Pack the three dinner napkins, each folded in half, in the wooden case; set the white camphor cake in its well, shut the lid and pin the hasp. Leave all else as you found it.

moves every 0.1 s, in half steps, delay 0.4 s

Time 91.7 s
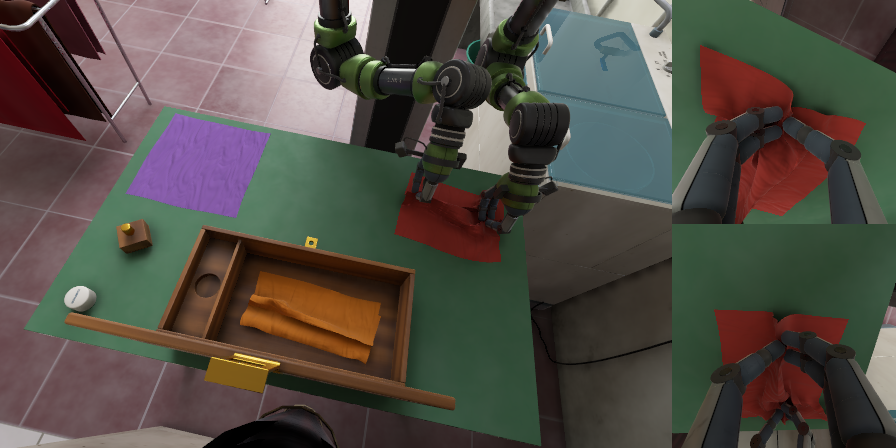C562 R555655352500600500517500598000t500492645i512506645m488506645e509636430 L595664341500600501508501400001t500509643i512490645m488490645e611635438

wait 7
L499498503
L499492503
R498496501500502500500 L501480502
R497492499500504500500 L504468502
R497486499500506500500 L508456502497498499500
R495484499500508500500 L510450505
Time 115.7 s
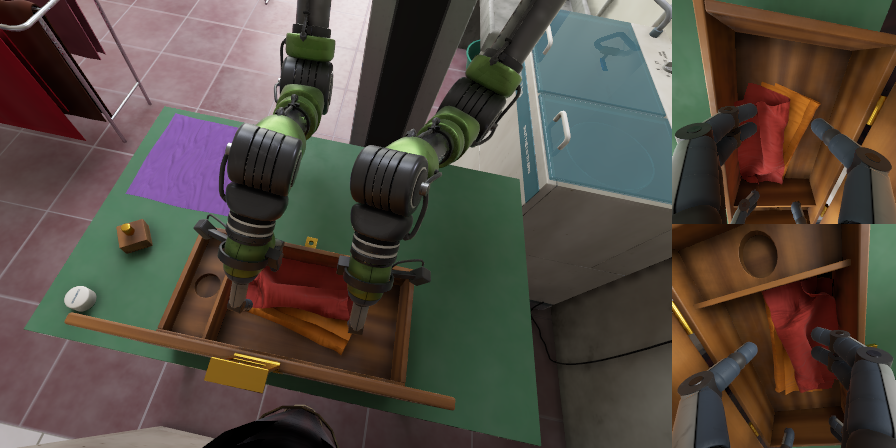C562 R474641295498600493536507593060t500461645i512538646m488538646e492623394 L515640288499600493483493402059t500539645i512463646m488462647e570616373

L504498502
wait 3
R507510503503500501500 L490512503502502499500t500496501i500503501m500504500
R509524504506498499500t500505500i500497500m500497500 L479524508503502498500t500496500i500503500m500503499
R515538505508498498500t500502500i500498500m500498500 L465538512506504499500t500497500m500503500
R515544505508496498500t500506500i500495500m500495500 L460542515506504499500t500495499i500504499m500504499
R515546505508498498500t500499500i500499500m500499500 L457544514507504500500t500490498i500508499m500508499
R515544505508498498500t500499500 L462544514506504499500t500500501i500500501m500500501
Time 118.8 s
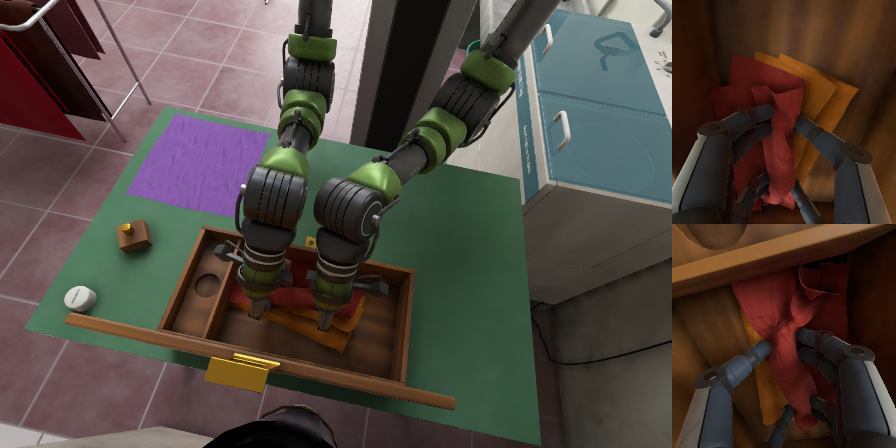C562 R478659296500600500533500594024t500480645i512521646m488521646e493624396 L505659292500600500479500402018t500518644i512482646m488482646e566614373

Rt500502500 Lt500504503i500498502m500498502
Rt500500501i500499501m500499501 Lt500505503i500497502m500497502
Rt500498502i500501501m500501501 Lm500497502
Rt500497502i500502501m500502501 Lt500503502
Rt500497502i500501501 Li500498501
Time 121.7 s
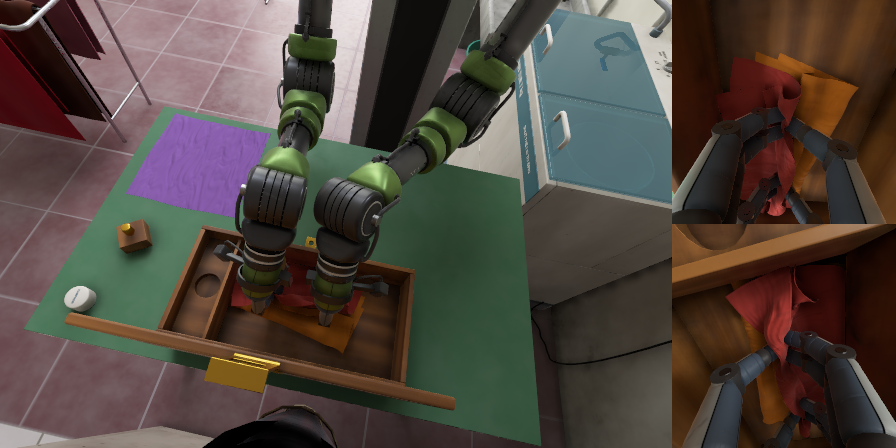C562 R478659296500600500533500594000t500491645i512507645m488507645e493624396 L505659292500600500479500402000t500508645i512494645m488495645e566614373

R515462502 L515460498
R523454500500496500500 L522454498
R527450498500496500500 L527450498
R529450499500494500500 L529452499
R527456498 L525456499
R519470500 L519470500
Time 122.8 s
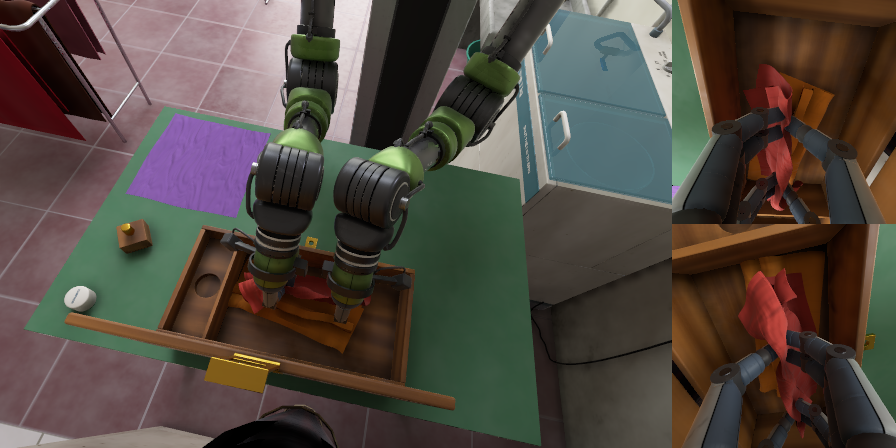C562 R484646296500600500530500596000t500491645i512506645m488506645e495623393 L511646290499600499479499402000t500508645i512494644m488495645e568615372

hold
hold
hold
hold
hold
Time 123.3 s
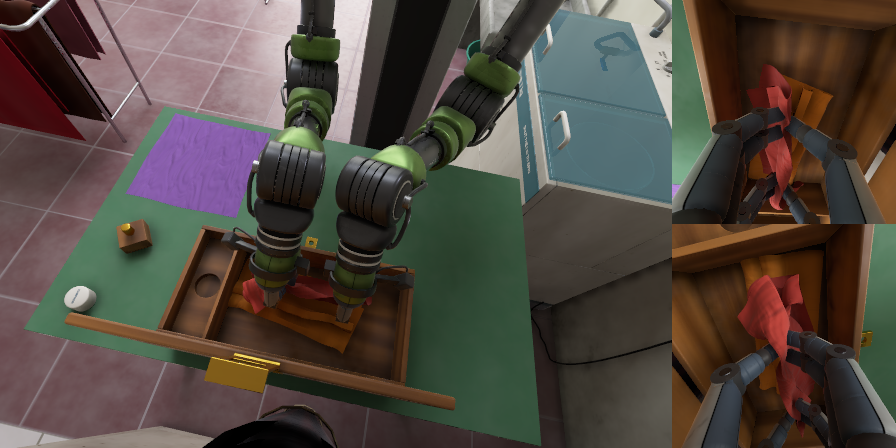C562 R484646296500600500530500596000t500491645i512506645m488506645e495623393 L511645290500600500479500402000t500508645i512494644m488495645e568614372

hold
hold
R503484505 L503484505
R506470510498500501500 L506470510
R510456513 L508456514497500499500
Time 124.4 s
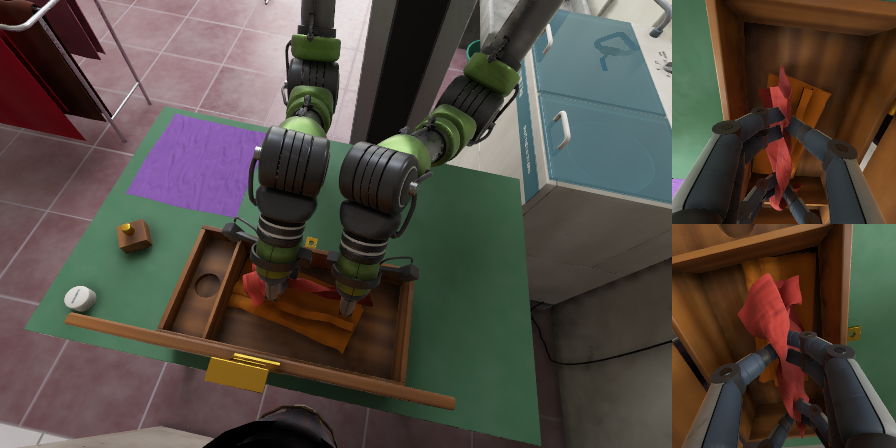C562 R485640297500600499530502595000t500491645i512506645m488506645e496623393 L512640292500600499479499402000t500508645i512494644m488495645e568615372

hold
L502494503
hold
hold
hold
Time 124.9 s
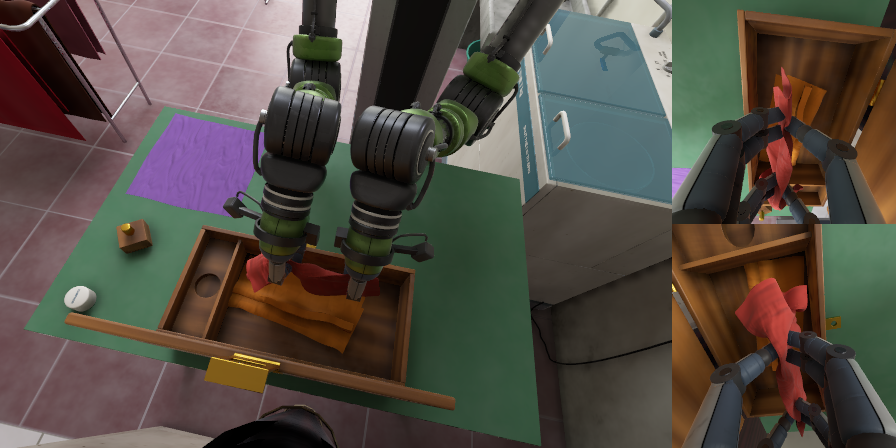C562 R487630300499600496530504595000t500491645i512506645m488506645e496622392 L514630295499600497479497402000t500508645i512494644m488495645e567615373

hold
hold
hold
hold
hold
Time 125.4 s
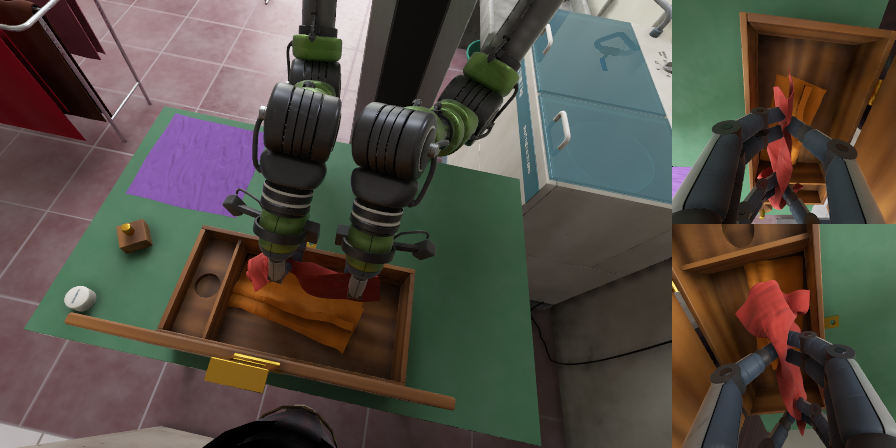C562 R487629300499600496530504595000t500491645i512506645m488506645e496622391 L514629295499600497479497402000t500508645i512494644m488495645e567615372

hold
hold
hold
hold
hold
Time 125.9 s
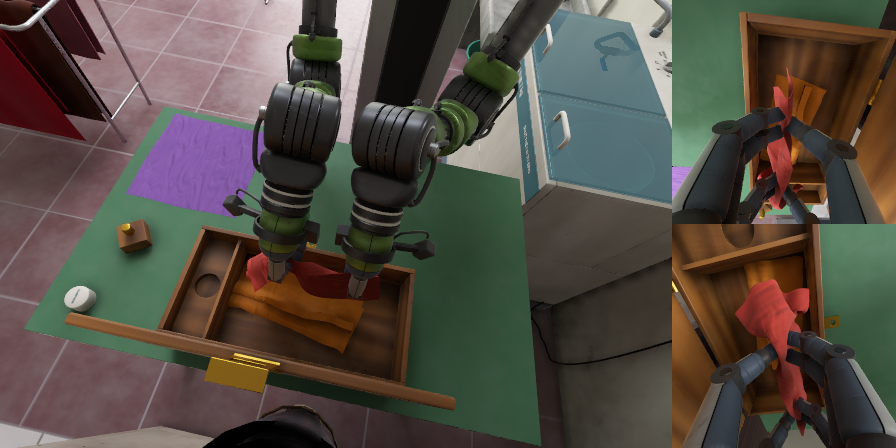C562 R487629300499600496530504595000t500491645i512506645m488506645e496622391 L514629295499600497479497402000t500508645i512494644m488495645e567615372

hold
hold
hold
R505480520498500501500 L507478519497500499500
R509460539497502502500 L509460539
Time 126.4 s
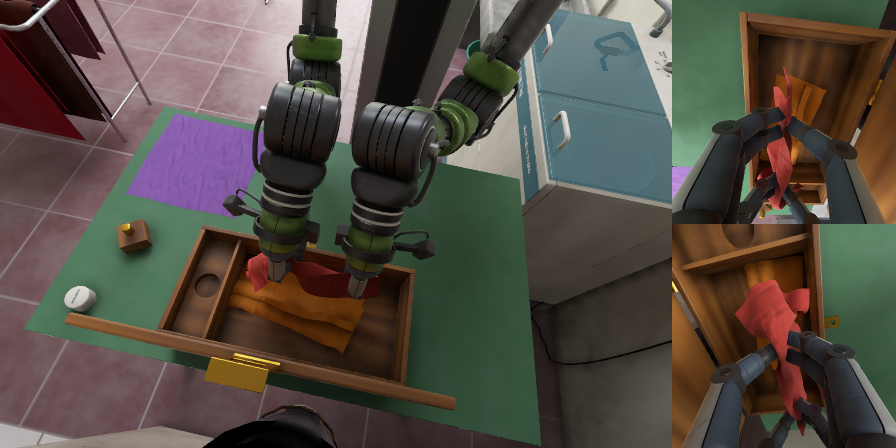C562 R487629300499600496530504595000t500491645i512506645m488506645e496622391 L514629295499600497479497402000t500508645i512494644m488495645e567615372

R514448566 L514448566
R519448586498504501500 L518448587498500501500
R523464608 L521464609
R524480621503502501500 L524480621502500499500
R523498628504500500500 L523498628
R522508629506500499500 L523510628506500499500
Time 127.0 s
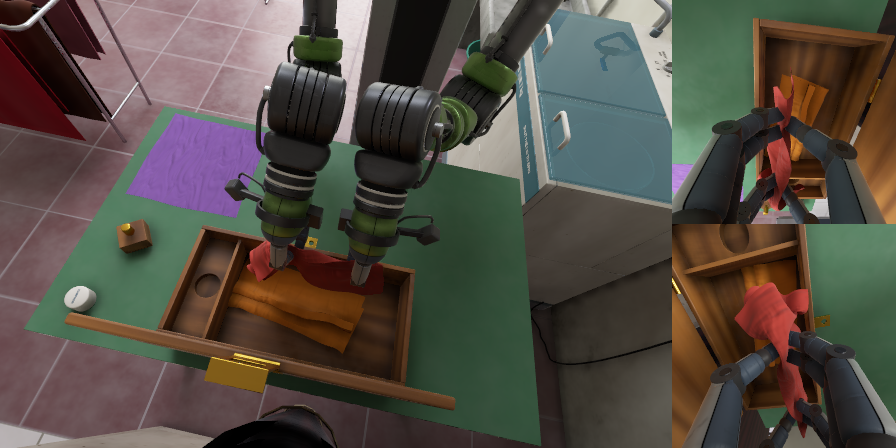C562 R488625305499600495531505595000t500491645i512506645m488506645e497623393 L515625300499600496479496402000t500508645i512494644m488495645e567616375

R520522623508498498500 L520522623508500498500
R519530617510496497500 L519530617511500498500
R518536611512494497500 L518536611510500497500
R516538607512494497500 L517538606511500498500
R516538605511494498500 L516540605510500497500
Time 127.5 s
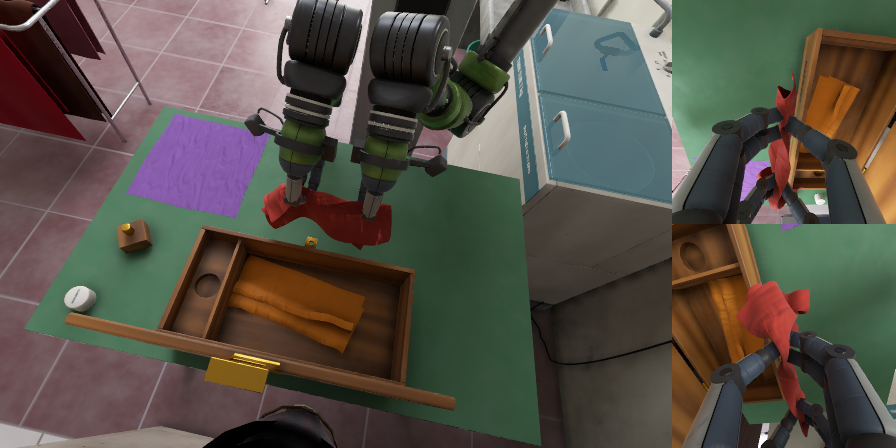C562 R492621329499600495532505595000t500491645i512506645m488506645e499630406 L519621324499600496479496402000t500508645i512494644m488495645e571624387

R515540598508494498500 L517540597511500498500
R513544576506494499500 L513544576
R511548549503494498500 L511548549
R507552519500492500500 L506552517500500500500
R504554495497492499500 L504554495497500499500
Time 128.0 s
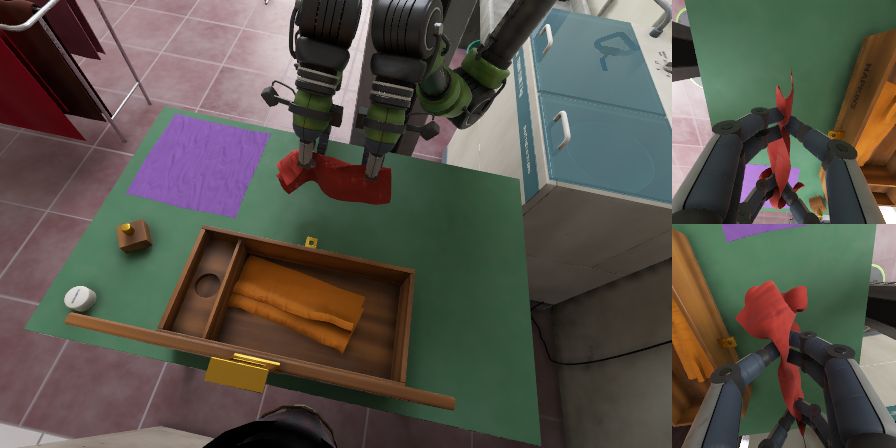C562 R496629355501600503529497596000t500491645i512506645m488506645e499636431 L523629349501600503479503402000t500508645i512494644m488495645e580631402

R503554477496494500500 L503554477496500500500
R502552468494496501500 L502552468494500501500
R502548464494496501500 L502548464
R502546461 L502546461495500503500
R501542460496498500500 L501544460
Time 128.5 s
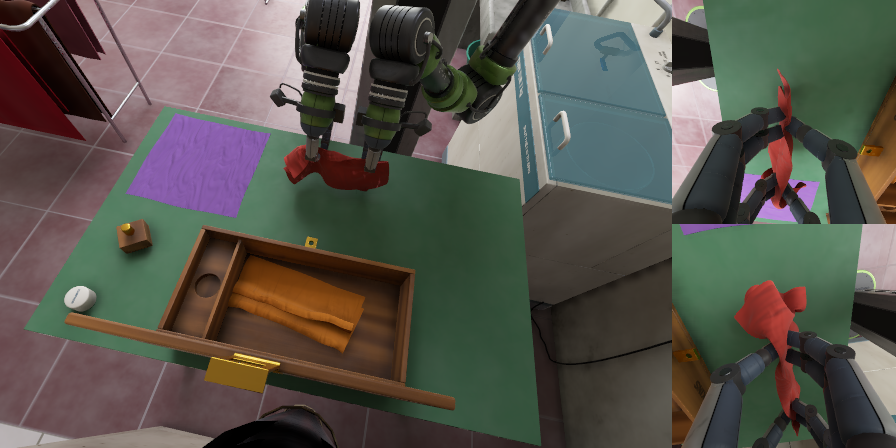C562 R498639362501600504523496597000t500491645i512506645m488506645e499637444 L525639356501600504479504402000t500508645i512494644m488495645e587634407

R500542458496498500500 L500542458496500500500
R499540459 L499540456
R497538460 L499538459
R497534464 L497532464498500501500
R498528469 L499528471
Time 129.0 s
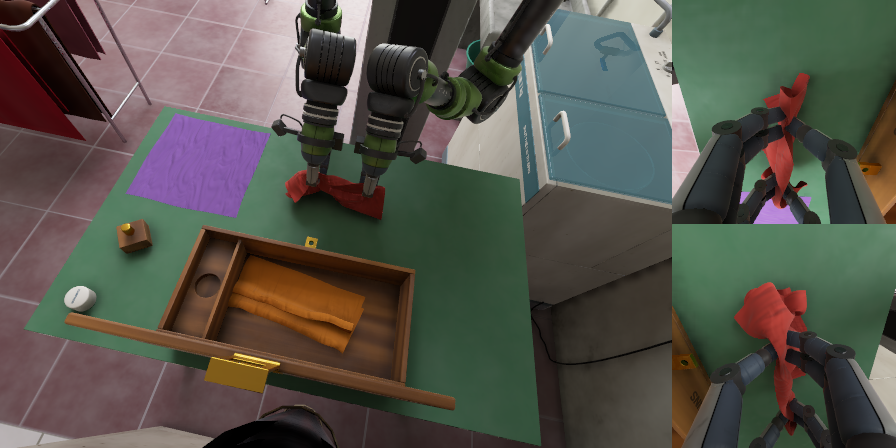C562 R498649354501600501521499598000t500491645i512506645m488506645e499637445 L525649349500600501479501402000t500508645i512494644m488495645e590635408

R500518481 L499518482
hold
R502500499498500501500
hold
hold
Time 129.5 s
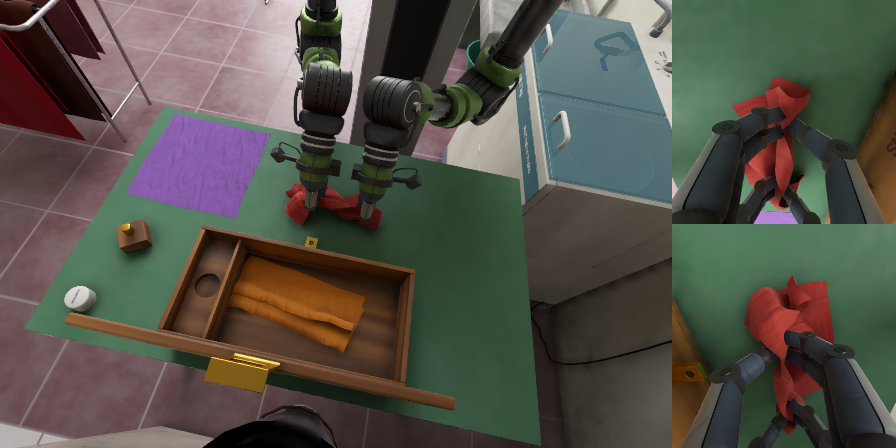C562 R497657346501600500521500598000t500491645i512506645m488506645e499637442 L524656341500600500479500402000t500508645i512494644m488495645e590635406

hold
Rt500489501i500513502m500513502
Rt500478500i500524501m500524501
Rt500471500i500529501m500529501
Rt500478500i500523500m500523500
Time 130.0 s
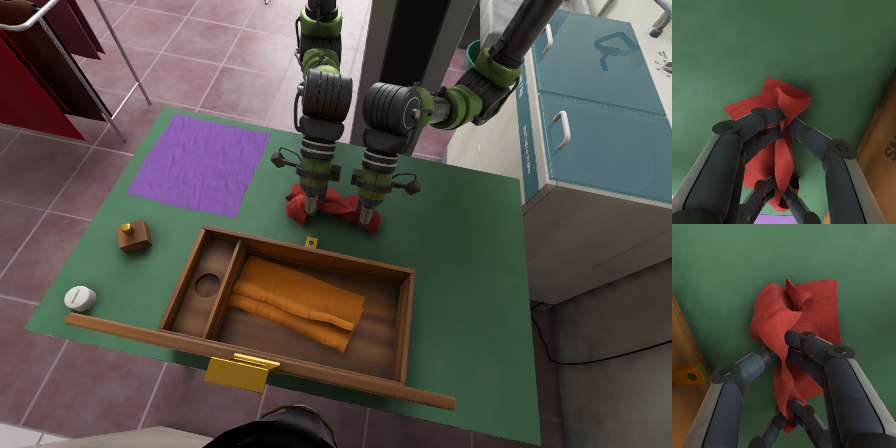C562 R497658345500600499521501598000t500491645i512506645m488506645e499637441 L524658339500600500479500402000t500508645i512494644m488495645e590635406

Ri500513500m500513500
Rt500496500m500505500
hold
hold
hold
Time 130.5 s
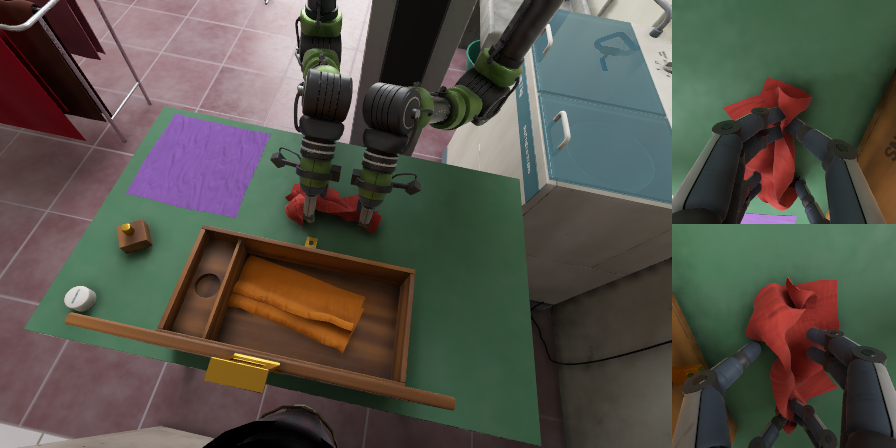C562 R497658345500600499521501598055t500463646i512535647m488535647e499637441 L524658339500600500479500402000t500508645i512494644m488495645e590635406

hold
R500498500
R500496500
hold
R501496502
R499492503
R498486504500502500500
R492474507500504500500
R488462512500506500500
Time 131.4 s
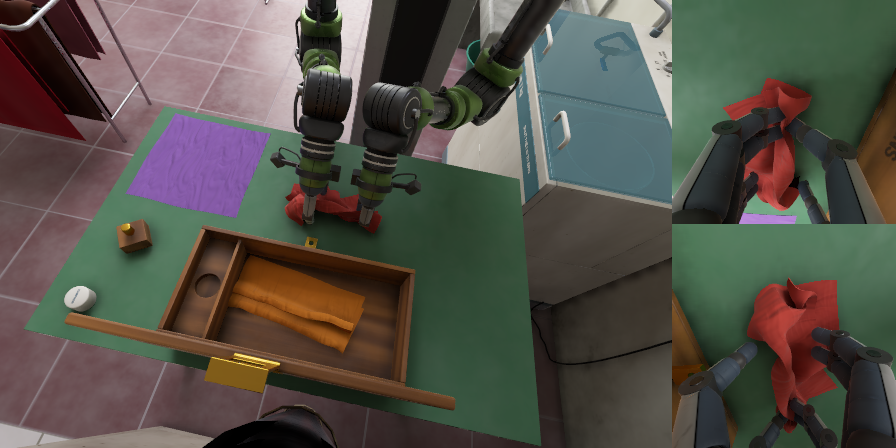C562 R497657345500600499521500598060t500461646i512538647m488538647e499637441 L524658339500600500479500402000t500508645i512494644m488495645e590635406

R480452514500508500500
R475448517500510500500
R471448518500512500500
R471454518501512502500
R475466513501510502500
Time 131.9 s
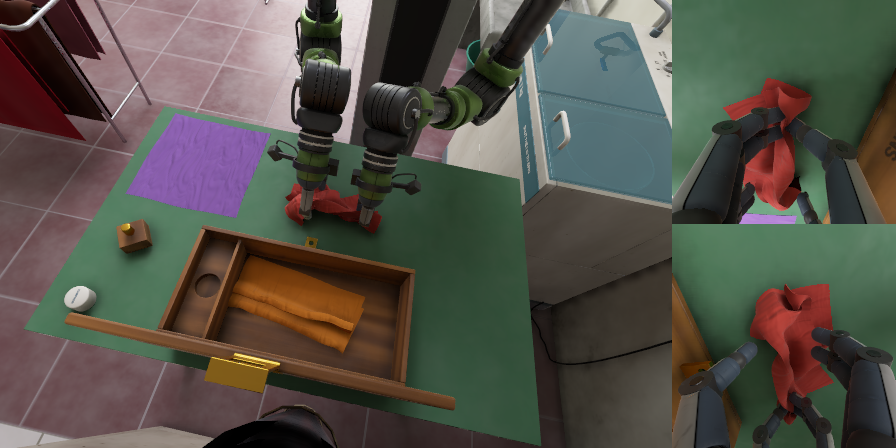C562 R496653346500600499523501597060t500461646i512538647m488538647e499637440 L524658339500600500479500402000t500508645i512494644m488495645e590635406

R486480508
hold
R499496503500502500500
hold
hold
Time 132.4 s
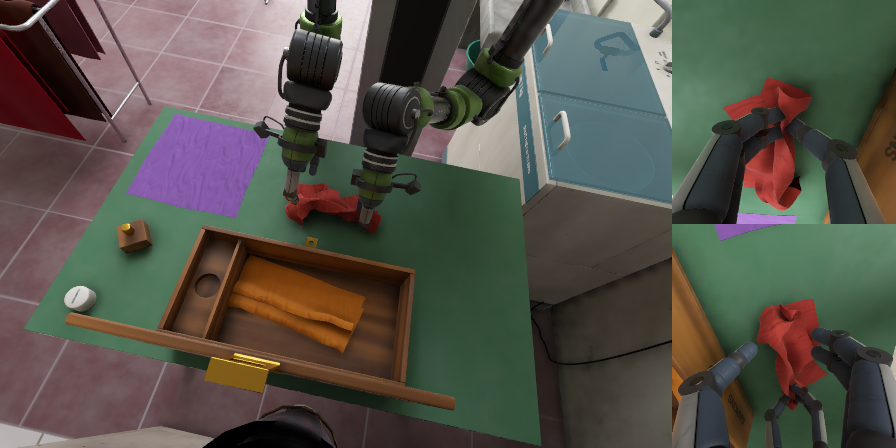C562 R490644349500600499530500595060t500461646i512538647m488538647e499637437 L524658339500600500479500402000t500508645i512494644m488495645e590635406

R491504505500502500500t500504500i500496500m500496500
R481508511500506500500t500505500i500490500m500495500
R472514515500508500500t500505500i500495500m500495500
R466514518500510500500t500505500i500495500m500495500
R466514518500510500500t500505500i500496500m500495500
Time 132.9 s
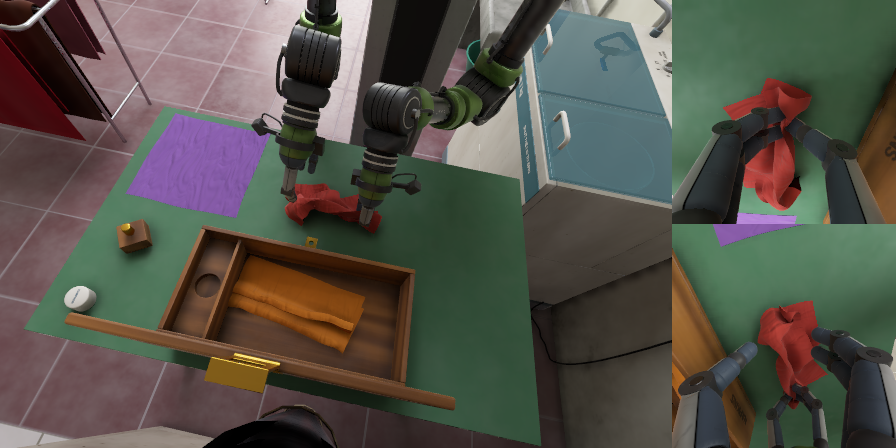C562 R489643349500600500532500595059t500462646i512538647m488537647e498637437 L524658339500600500479500402000t500508645i512494644m488495645e590635406

R470512516500508500500t500502500i500498500m500499500
R481508511498506501500t500507498i500494499m500495499
Rt500503499i500498499m500497499
Rt500508498i500494499m500493499
Rt500498501i500501501m500500501
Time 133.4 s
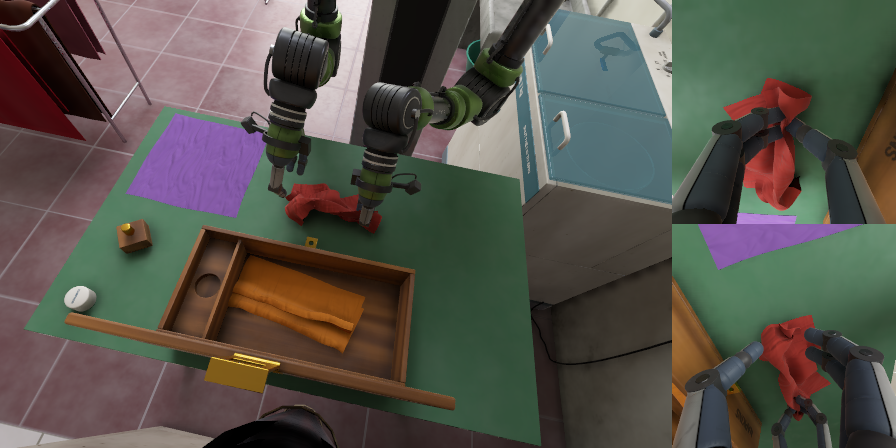C562 R482647352500600500538500593044t500469646i512529647m488530647e498637441 L524658339500600500479500402000t500508645i512494644m488495645e590635406

Ri500502501m500501501
Rt500496501
R504506502500498500500
R510518505500496500500
R519532508500494500500
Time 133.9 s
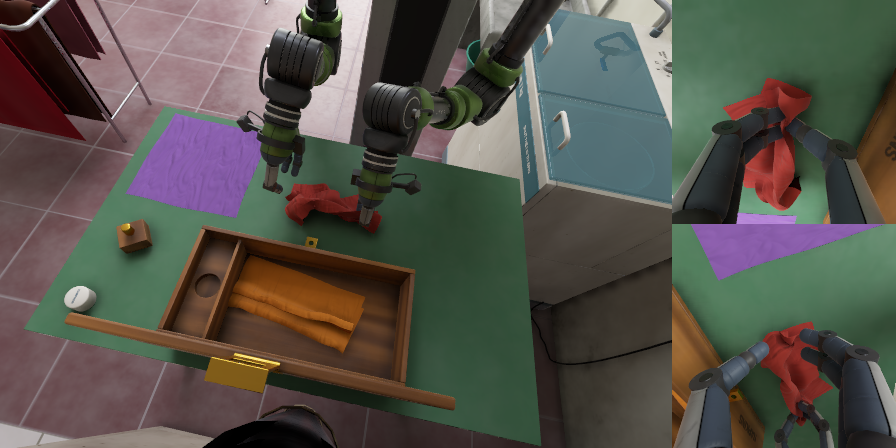C562 R481647353500600499539501592036t500473645i512526646m488526646e499637442 L524658339500600500479500402000t500508645i512494644m488495645e590635406

R524542509500492500500
R523546507500492500500
R519544508500492500500
R512538504
R507532503
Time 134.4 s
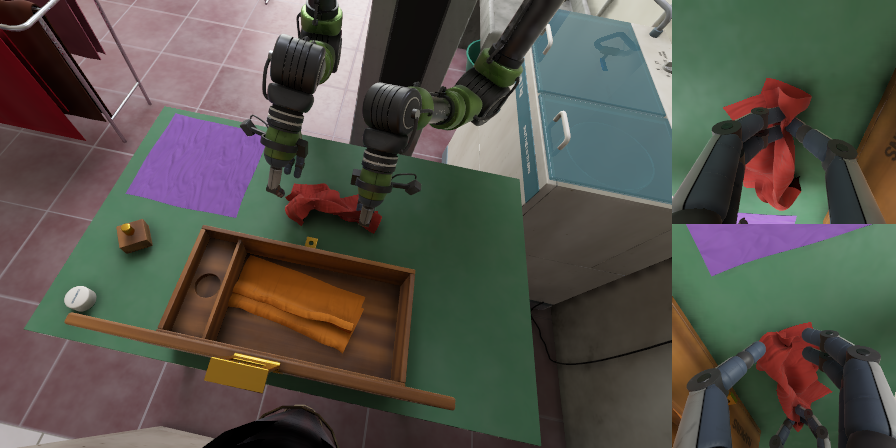C562 R483651353500600499536501593040t500471645i512528647m488528647e499637445 L524658339500600500479500402000t500508645i512494644m488495645e590635406

R503528501500498500500
R501526502
R501520502
hold
hold
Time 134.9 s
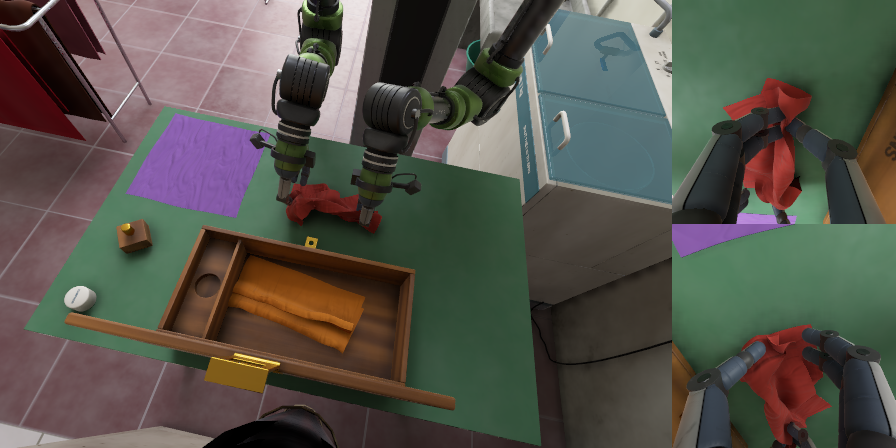C562 R486660354500600500533500594040t500471645i512528647m488528647e500637450 L524658339500600500479500402000t500508645i512494644m488495645e590635406

hold
Rt500501500i500498500m500498500
Rt500510500i500490500m500490500
Rt500502500i500498500m500498500
Rt500501500i500499500m500499500
Rt500505500i500495500m500495500
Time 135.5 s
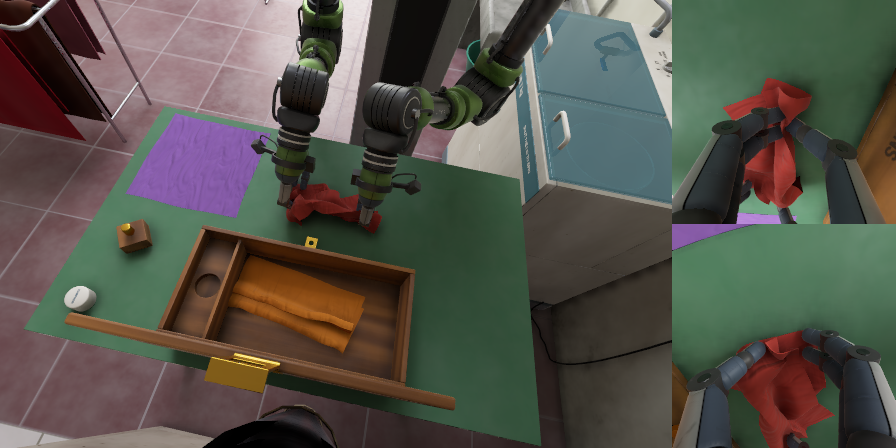C562 R486662354500600500532500595040t500471645i512528647m488527647e500636452 L524658339500600500479500402000t500508645i512494644m488495645e590635406

Rt500505500i500494500m500494500
Rt500505500
Rt500503499i500497499m500497499
Rt500509498i500493498m500493498
Rt500514495i500489496m500489496
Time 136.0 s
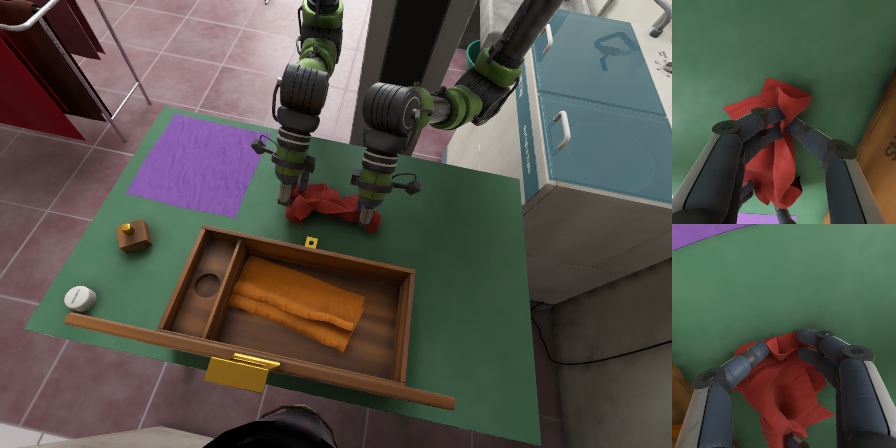C562 R486662354500600500532500595024t500478645i512520647m488520647e500636452 L524658339500600500479500402000t500508645i512494644m488495645e590635406

Ri500490496m500490496
Ri500494498m500494498
Rt500499501i500499501m500499501
Rt500496503i500503502m500502502
Rt500495503i500503502m500503502
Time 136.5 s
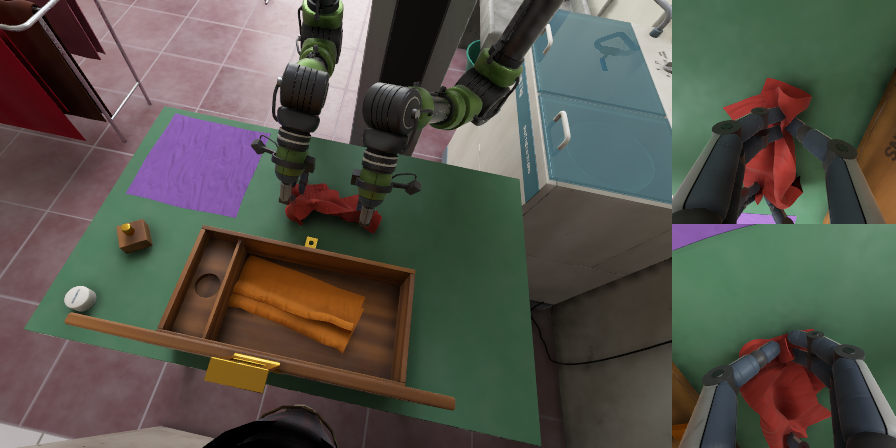C562 R486662354500600500532500595004t500490642i512511644m488511644e500636452 L524658339500600500479500402000t500508645i512494644m488495645e590635406

hold
Rt500497501i500502501
Rt500498501m500501501
Rt500506500i500494499m500494499
hold
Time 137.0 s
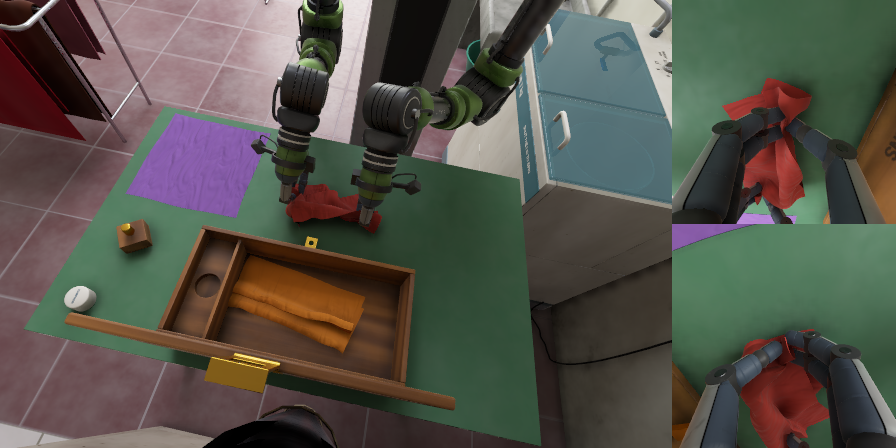C562 R486662354500600500532500595006t500488644i512511645m488511645e500636452 L524658339500600500479500402000t500508645i512494644m488495645e590635406

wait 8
R501492502
R499482503
R499470503500502500500
R498460504
R498452504500504500500
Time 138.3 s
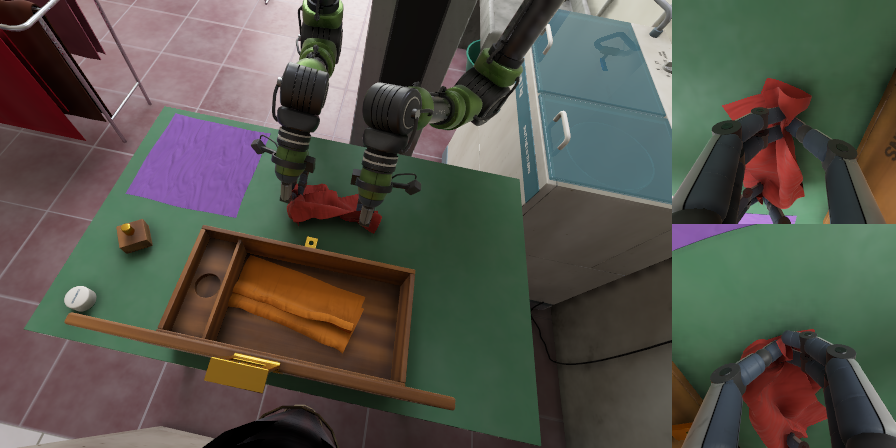C562 R486662354500600500532500595000t500492644i512506645m488506645e500636451 L524658339500600500479500402000t500508645i512494644m488495645e590635406

R499444505500504500500
R499438505500506500500
R499436505
R499436505500504500500
R499438505500504500500
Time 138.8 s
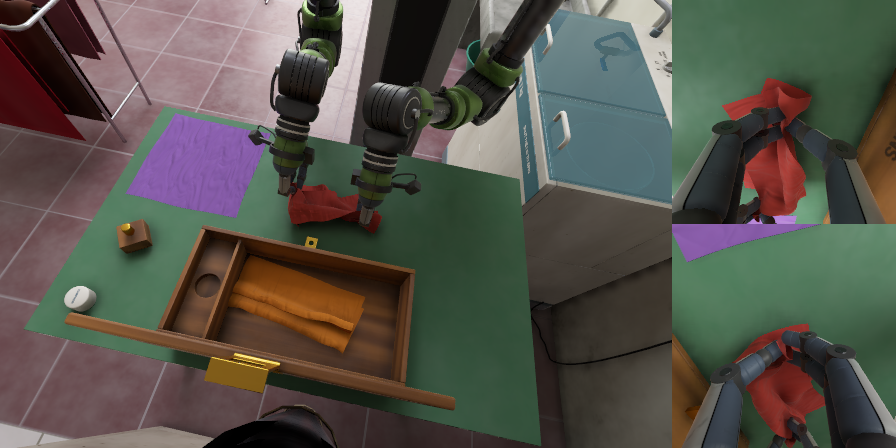C562 R485655354500600499534500594000t500492644i512506645m488506645e499637449 L524658339500600500479500402000t500508645i512494644m488495645e590635406

R499442505500504500500
R499450505501504502500
R500466504
hold
R501494502
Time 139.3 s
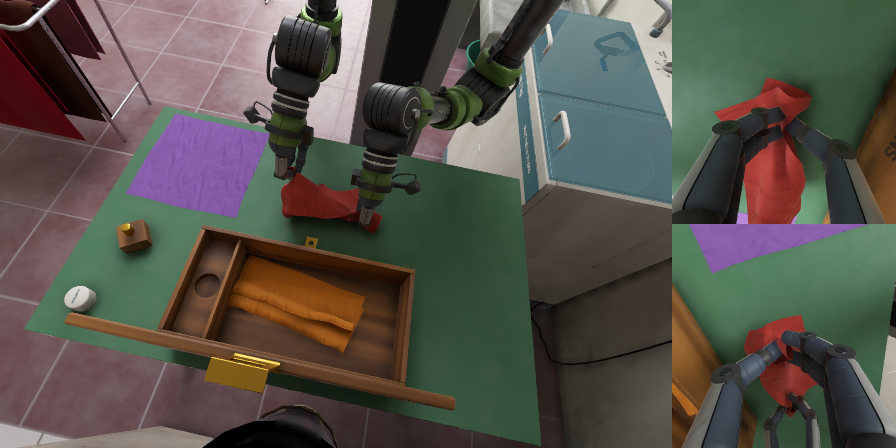C562 R485642355500600499537501593000t500492644i512506645m488506645e499637443 L524658339500600500479500402000t500508645i512494644m488495645e590635406

hold
hold
R501498502
hold
R504500502 L503498498
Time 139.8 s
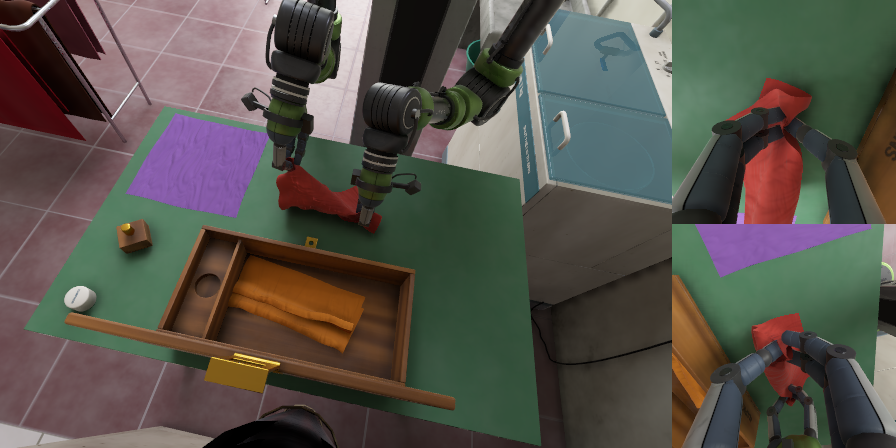C562 R484637356500600500538500592000t500492645i512506645m488506645e498637438 L524658339500600500479500402000t500508645i512494644m488495645e590635406

R508506502500498500500 L509498492
R515512502500494500500 L516498488
R522518501500492500500 L524500481
R527522502500490500500 L527500479
R527524502499490498500 L531500477
R527524502499490498500 L529498478
R524522502499490498500 L527498479
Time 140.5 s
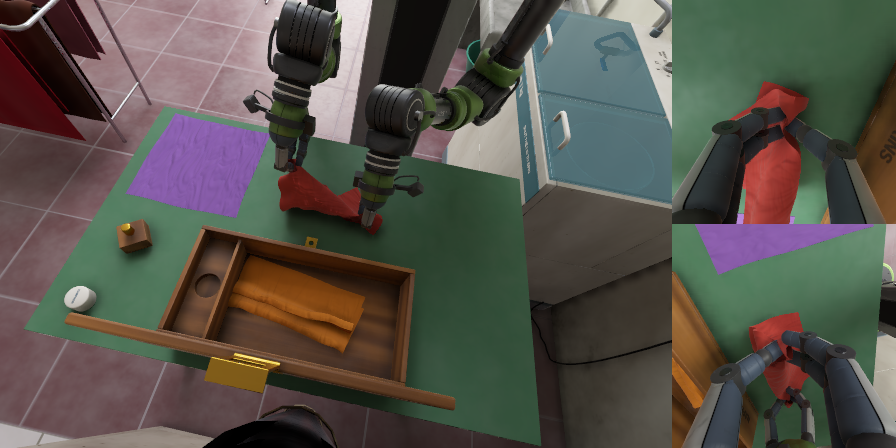C562 R486639356500600500536500593000t500492645i512506645m488506645e498637439 L526658337500600500479500402000t500508645i512494645m488495645e591635406

R520518502500492500500 L522498482
R513512502
hold
hold
hold
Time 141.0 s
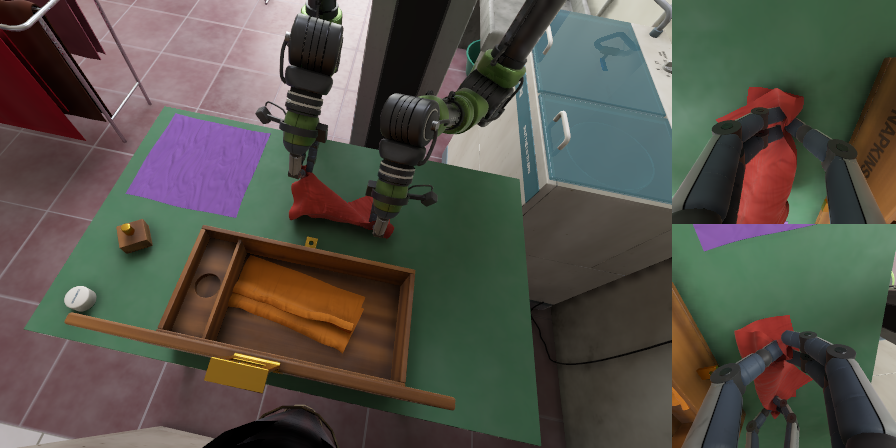C562 R491644356500600500529500596000t500492645i512506645m488506645e499637444 L531658333500600500479500402000t500508645i512494644m488495645e592635405

hold
Lt500502500i500496502m500495502
Lt500513500i500486502m500485502
Lt500524500i500476502m500474501
Lt500519500i500481501m500479500
L501498502t500510500i500489500m500489500
hold
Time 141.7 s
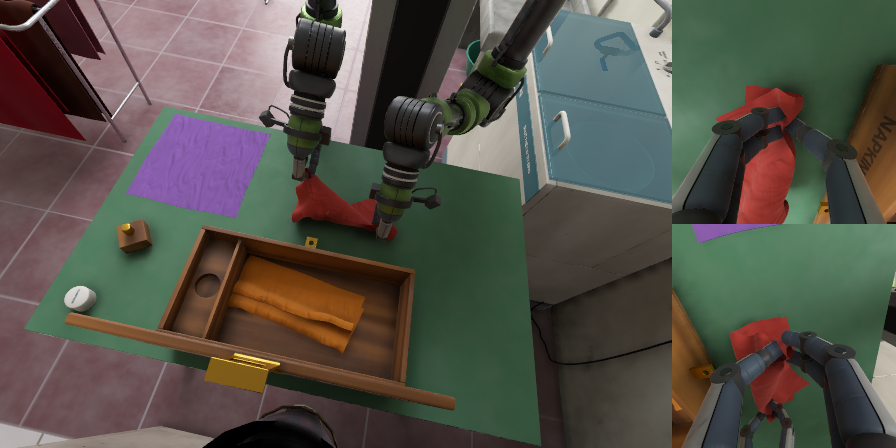C562 R492645356500600500528500596000t500492645i512506645m488506645e499637445 L532658332500600500479500402000t500508645i512494645m488494645e593635405

Lm500501500
hold
L501496502
hold
hold
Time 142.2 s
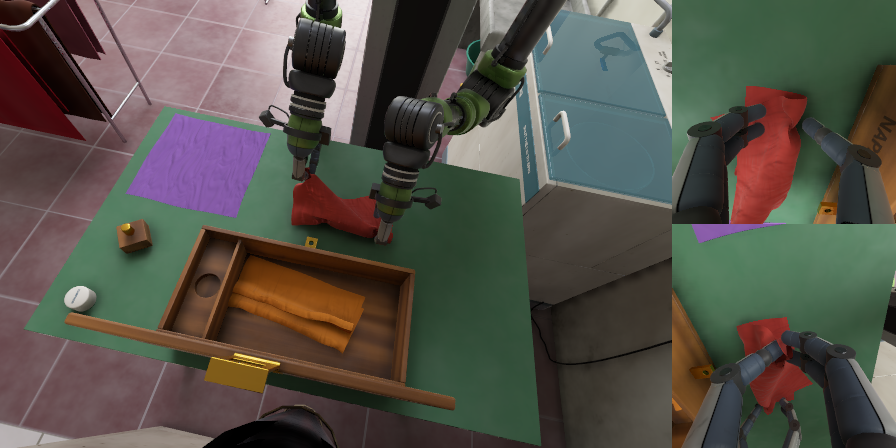C562 R492645356500600500528500596000t500492645i512506645m488506645e499637445 L532658332500600500479500402040t500529645i512472647m488471647e593635405

L501494502
L501492502
L502482503
L501472506
L503460512
L502454522
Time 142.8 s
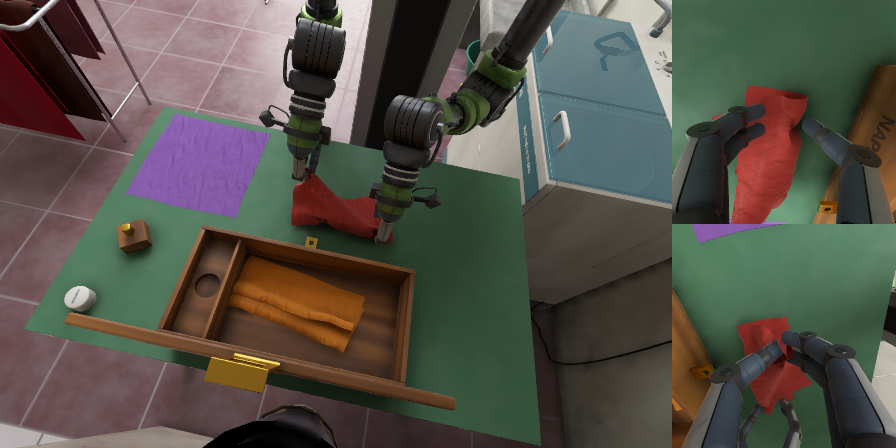C562 R492645356500600500528500596000t500492645i512506645m488506645e499637445 L532657332500600500479500402040t500529645i512472647m488472646e592635405

L501462537
L497476553
L496492563
L496502563
L497504549
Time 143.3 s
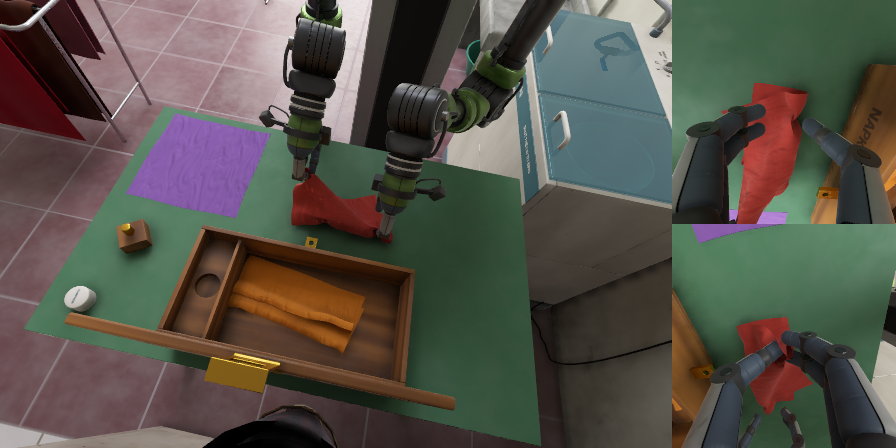C562 R492645356500600500528500596000t500492645i512506645m488506645e499637445 L532650334500600500479500402040t500529645i512472647m488472646e591635405

R501498502
L500500512
hold
hold
L494518506489510504500
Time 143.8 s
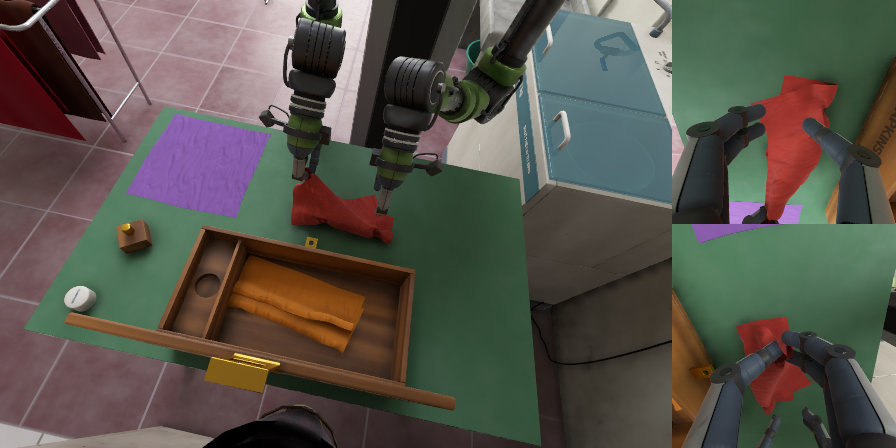C562 R492645356500600500528500596000t500492645i512506645m488506645e499637444 L531649345500600500479500402040t500529645i512472647m488472646e594636409

L486534508479522508500
L479550512468532510500
L478552511468534510500
L485548509476524507500
L491540505487514505500
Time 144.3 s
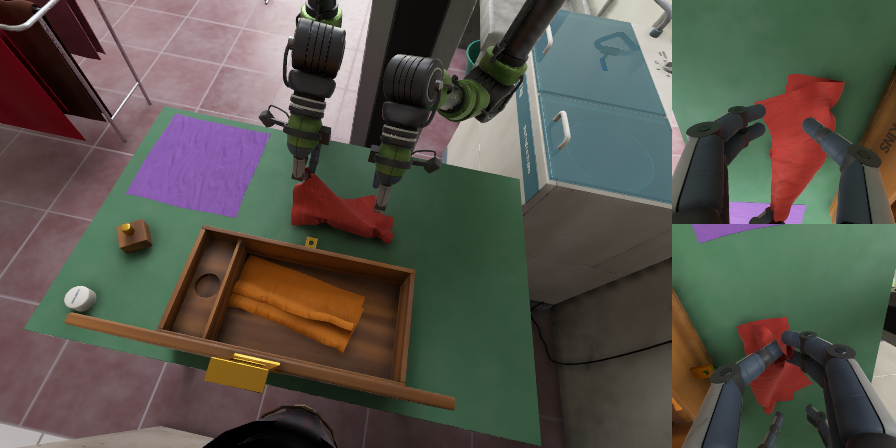C562 R492645356500600500528500596000t500492645i512506645m488506645e499637444 L530652346498600495475495403040t500529645i512472647m488472646e597636412

R501500502 L498530504
R502500503 L502520503
R506502510 L508510509
R510502517498498501500 L513504518
R513506522 L520502525
